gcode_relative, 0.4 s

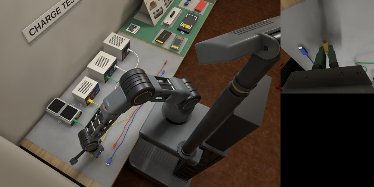R 333 365 42, 0 0 -100, 99 -11 0, 11. Base. Camera 41 520 1050, 22 -48 -85, -88 -47 4

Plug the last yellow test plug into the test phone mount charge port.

G91 G1 X23.8 Y-52.8 Z33.2 A0.2 B0.4 C-25.8 S0.0
